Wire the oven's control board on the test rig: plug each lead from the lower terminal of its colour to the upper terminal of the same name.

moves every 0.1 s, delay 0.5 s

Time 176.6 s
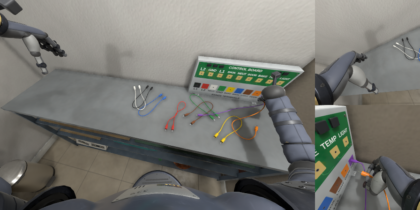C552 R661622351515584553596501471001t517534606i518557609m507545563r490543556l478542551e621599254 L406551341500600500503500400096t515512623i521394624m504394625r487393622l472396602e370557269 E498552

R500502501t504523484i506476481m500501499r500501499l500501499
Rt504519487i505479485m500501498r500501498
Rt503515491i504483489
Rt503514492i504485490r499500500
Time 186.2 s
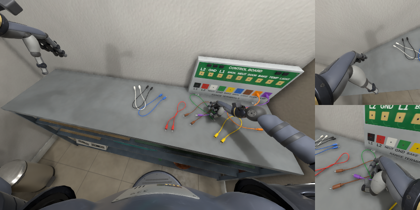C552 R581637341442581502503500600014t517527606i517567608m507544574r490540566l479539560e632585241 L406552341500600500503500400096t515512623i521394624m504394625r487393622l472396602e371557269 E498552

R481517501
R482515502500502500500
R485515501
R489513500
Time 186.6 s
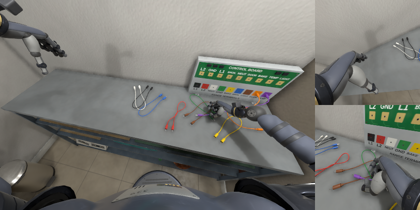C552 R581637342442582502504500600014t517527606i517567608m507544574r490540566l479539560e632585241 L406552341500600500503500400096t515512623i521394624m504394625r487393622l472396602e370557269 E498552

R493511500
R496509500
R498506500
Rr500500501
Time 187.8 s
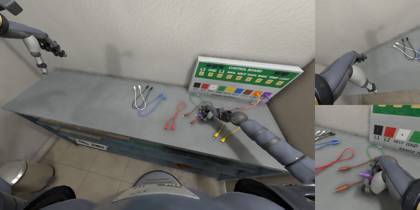C552 R571648343444583505507499600014t517527606i517567608m507544574r490540566l479539559e626596243 L406552341500600500503500400096t515512623i521394624m504394625r487393622l472396602e371557269 E498552

Rt500502500i501495500
Rt500503500i501495500
Rt500504500i501495500
Rt500501499i500497498r499500500
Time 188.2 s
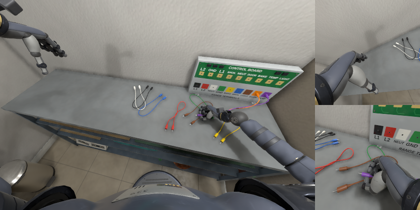C552 R571648343444583505507499600007t518531606i518563608m507544574r490540566l479539559e626596243 L406552341500600500503500400096t515512623i521394624m504394625r487393622l472396602e371557269 E498552

Rt500505497i501494496m500500498r500500498l500501499
Rt501509495i502491494m500500497r500500497l500500497
Rm500500497r500500497
Rm500500497r500500497l500500498
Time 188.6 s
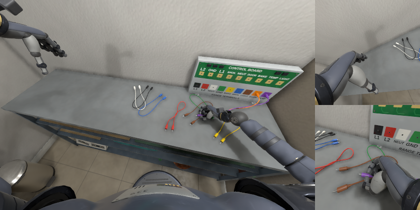C552 R571648343444583505507499600002t518533607i519557609m507544574r490540566l479539559e626596243 L406552341500600500503500400096t515512623i521394624m504394625r487393622l472396602e371557269 E498552

Rm500500497r500500497l500501498
Rm500500497l500501498
Rm500500497r500500497l500501498
hold
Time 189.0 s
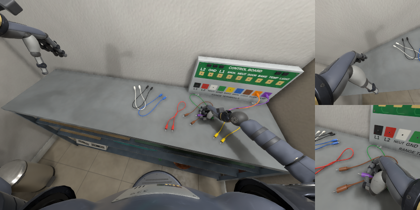C552 R571648343444583505507499600002t518533607i520557609m507544572r490540564l479539557e626596243 L406552341500600500503500400096t515512623i521394624m504394625r487393622l472396602e371557269 E498552

Rt501512494i501488493m500500497r500501497l500501498
R500501498t502521488i503480486m500501498r500501498
R500498498t504529479i504473477m500501498
R502494499t505530477i503473476r500501499l500500499
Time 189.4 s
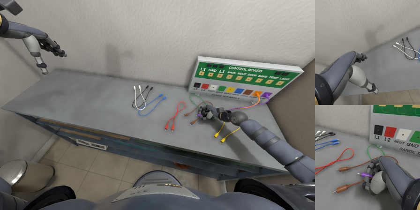C552 R571648343444582505507499600002t518533607i520557609m507544568r490540561l479540555e626596243 L406552341500600500503500400096t515512623i521394624m504394625r487393622l472396602e371557269 E498552

R504490500i506472475m500500499r500501499l500500499
R509486501t504527481i506474479m500501498r500501498l500501498
R513483502t503523484i505476482m500500497r500501497
R513484502t502519488i504480486m500501497l500501498
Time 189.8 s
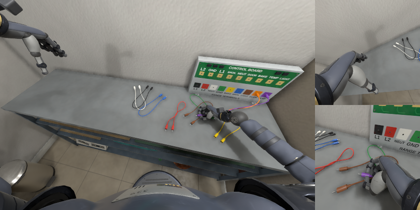C552 R571648342443582504507500600002t517534607i521557609m507544565r490541558l479541553e626596243 L406552341500600500503500400096t515512623i521394624m504394625r487393622l472396602e371557269 E498552

R511487502t502515491i504483489r499501499
R506493501t502519488i504480486m500501500r499501500
R503497500t503521486i505478484m500500501l500499501
Rt504524483i506476481
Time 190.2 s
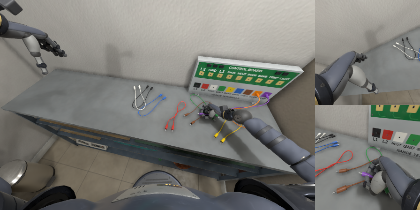C552 R572645342443582504507500600001t517535607i518557610m507545563r490542557l478542551e628593242 L406552341500600500503500400096t515512623i521394624m504394625r487393622l472396602e370557269 E498552

Rt504527481i506474478m500499501
Rt504528479i507473476
hold
Rt504524483i506475480
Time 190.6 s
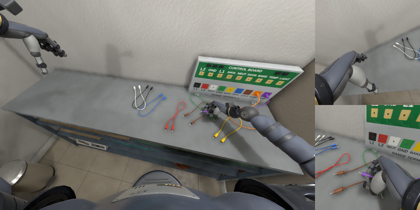C552 R577639343443582504507500600002t517534607i518557610m507546561r490543555l478543550e630588242 L406552341500600500503500400096t515512623i521394624m504394625r487393622l472396602e370557269 E498552

Rt503520487i505479484m500501499r500501499l500501499
R501499500t502516490i504482488
R505495501t502516491i504483489
R510490501m500500501l501500501
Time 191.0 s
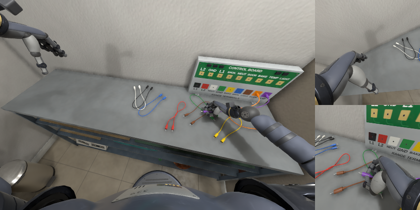C552 R577639343443582504507500600001t517535607i518557610m507545562r490543555l478542551e630588242 L406552341500600500503500400096t515512623i521394624m504394625r487393622l472396602e370557269 E498552

R517485501500502500500
R524482500500506500500m500499501r500499501l501499501
R527481499500512500500
R528481498500516500500
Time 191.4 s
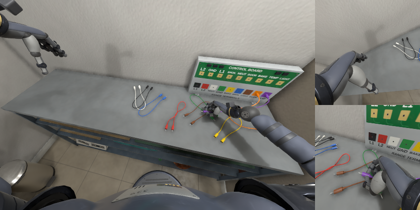C552 R577639343443582504507500600002t517534607i518557610m507546561r490544555l477543550e630588242 L406552341500600500503500400096t515512623i521394624m504394625r487393622l472396602e370557269 E498552

R528482498500518499500
R526484498500518499500
R525485499500518500500t502518489i504482487
R528485499499519500500t503521487i505480485
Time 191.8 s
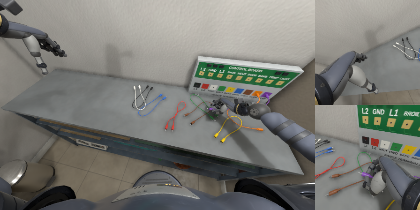C552 R586632344443582508514500599002t517534607i518557610m507545562r490543555l478542551e633581241 L406552341500600500503500400096t515512623i521394624m504394625r487393622l472396602e370557269 E498552

R530485498499520500500t503523484i506477482
R529486498500519500500t503526482i506475479
R528487499500519500500t504528479i507473476
R528487500500519499500t505530476i508471473
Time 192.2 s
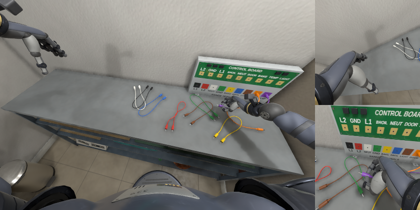C552 R596625343447582521536499593002t517534607i518557610m507545562r490543556l478542551e637569236 L406552341500600500503500400096t515512623i521394624m504394625r487393622l472396602e370557269 E498552

R529487500500519499500
R529488500499519500500t505530477e499504502
R529488501499519500500e501500505
R529488502500518499500t504527479i507471474e502497507
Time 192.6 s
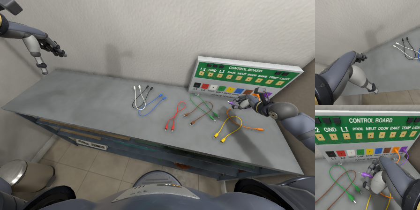C552 R609619343455582534560500580002t517534607i518557610m507545562r490543556l478542551e635577228 L406552341500600500503500400096t515512623i521394624m504394625r487393622l472396602e370557269 E498552

R529489502500518499500t503524483i506474479m500501499r500501499l500501499
R528489502499519500500t502520487i505477483m500501498r500501498
R528490503499519500500t502516490i504481486l500501499
R528491505499519500500t502515491i504482488
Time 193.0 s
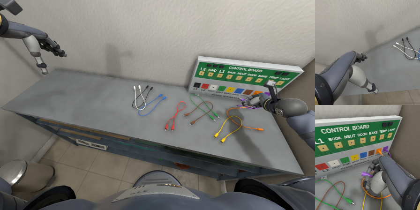C552 R623613344468583546582500557001t517535607i518558610m507545562r490543556l478542551e633581227 L406552341500600500503500400096t515512623i521394624m504394625r487393622l472396602e370557269 E498552

R528492506500519500500m500499501r500500501l500499501e506482518
R528492507500519499500
R527493508499518499500
R528493509499519500500
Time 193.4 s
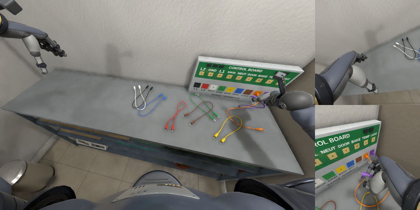C552 R636608345482583553595500532002t517535607i518557610m507546561r490544554l478543550e634580231 L406551341500600500503500400096t515512623i521394624m504394625r487393622l472396602e370557269 E498552

R529495512500519500500
R527497517500517500500
R523500522500511500500t502517490i504482487m500500501l501500500
R519502524500506500500t502520487i505479484
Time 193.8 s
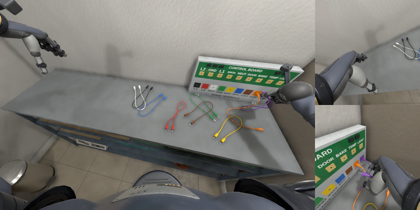C552 R649605347498583555600500504002t517534607i518557610m507545562r490544555l477542550e636573239 L406551341500600500503500400096t515512623i521394624m504394625r487393622l472396602e370557269 E498552

R512503520t503523485i506477482
R506503515t503525483i506475479
Rt504526481i507474477
R501500502
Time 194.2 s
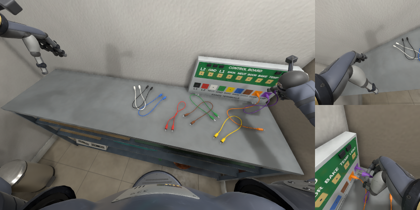C552 R662603353511584553598500479002t517534607i518557610m507545562r490544555l477542551e634576251 L406551341500600500503500400096t515512623i521394624m504394625r487393622l472396602e370557269 E498552

Rt503523485i506476481m500500499
Rt502519488i505480485m500501498r500500499l500501499
Rt502515491i504483488m500501499
hold
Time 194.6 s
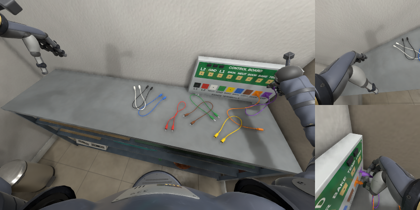C552 R667605361513584552597500475001t517534607i518557610m507545563r490544555l478542550e629581262 L406552341500600500503500400096t515512623i521394624m504394625r487393622l472396602e370557269 E498552

Rm500499501r500500501l501499501
hold
R500500501
R500500505
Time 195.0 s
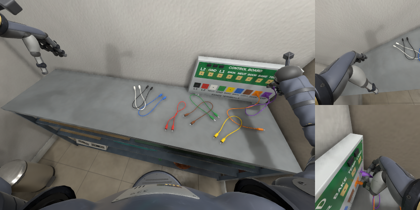C552 R667605361513584553597500475002t517534607i518557610m507546561r490544555l478543550e628581263 L406551341500600500503500400096t515512623i521394624m504394625r487393622l472396602e370557269 E498552

R501501509
R501500509
R501500507
R501499504
R501500502
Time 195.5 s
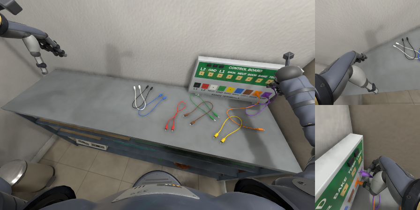C552 R667605361513584553597500475001t517534607i518557610m507545562r490543556l478542551e628581263 L406551341500600500503500400096t515512623i521394624m504394625r487393622l472396602e370557269 E498552

R501500502
hold
R500500502
hold
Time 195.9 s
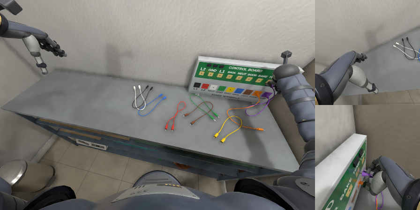C552 R667605364513584553597500476001t517534607i518557610m507545562r490543556l478542551e627582267 L406552341500600500503500400096t515512623i521394624m504394625r487393622l472396602e370557269 E498552

hold
hold
hold
R500500501499500500500t501514492i503484489
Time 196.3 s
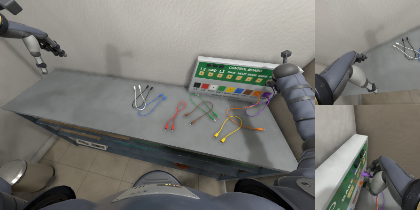C552 R667605366513584553597500476002t517534607i518557610m507545562r490543556l478542551e626582268 L406551341500600500503500400096t515512623i521394624m504394625r487393622l472396602e371557269 E498552

R500499502498500500500t501513493i503485490
R500499503497500501500t501512494i503486491
R500499505497500501500i502485490
R500499506498501500500t502514492i503484489
R501500507t503516491i504483488
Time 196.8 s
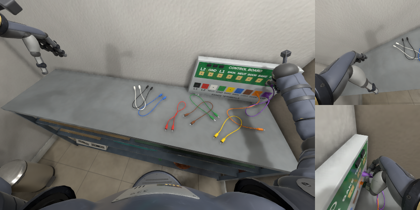C552 R667605366513584553597500476002t517534607i518557610m507545562r490543556l478542551e626582268 L406551341500600500503500400096t515512623i521394624m504394625r487393622l472396602e371557269 E498552

R501501507500502500500t503518490i504481487
R500500508500502500500t504519489i505480485
R501501510500502500500t504521488i505478484
R501501510500502500500
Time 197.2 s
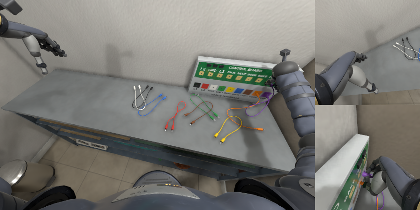C552 R667604367513586550597500475002t516534607i518557610m507545562r490543556l478542551e625582271 L406551341500600500503500400096t515512623i521394624m504394625r487393622l472396602e370557269 E498552

R501501508i505479484
R501501507t505520488
hold
hold
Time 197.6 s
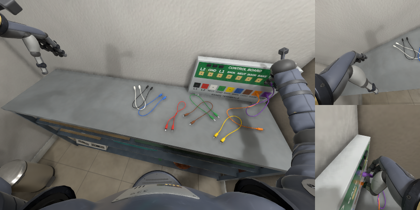C552 R668604369514586549596500473001t516534607i518557610m507545562r490543556l478542551e623582275 L406551341500600500503500400096t515512623i521394624m504394625r487393622l472396602e371557270 E498552

hold
hold
hold
Rt505517491i504481486
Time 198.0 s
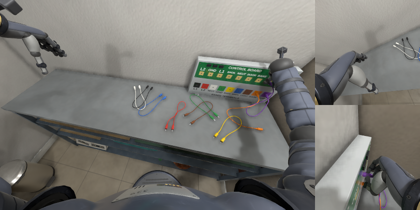C552 R668604370515586548596500471001t515534606i518557610m507545562r490543556l478542551e622581277 L406551341500600500503500400096t515512623i521394624m504394625r487393622l472396602e371557270 E498552

Rt505515493i504483488
Rt505514494i503484489
Rt505513494
R500501505t505512494i503485490
R500501503t504509496i501489493
Rt501503499i500496498
Rt500499500i501501500
Rt500498500i501502500
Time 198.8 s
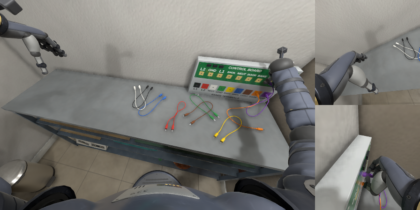C552 R668604370515586548596499471001t514534606i518557610m507545562r490543556l478542551e622581277 L406551341500600500503500400096t515512623i521394624m504394625r487393622l472396602e371557270 E498552

R500502502t500496501i500503500 L501501501
Rt500495500i500504500
R500501499t501496500i498508499m500499505r500498504l500498504
Rt502499499i499506498m500499508r500499503l500499503 L500499500
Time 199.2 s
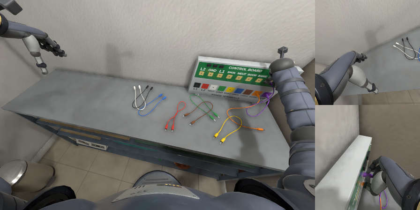C552 R668604370515586548596499471002t514534606i518557610m507545562r490543556l478542551e622581276 L406551341500600500503500400096t515512623i521394624m504394625r487393622l472396602e370557269 E498552

Rt502500500i499502498m500499509r500498506l501498506
Rt502501500i500499499r500499504l501499504
R500498498t501498500i499501500m499500504r500500504l500500503
R499493490r500500502l500500502
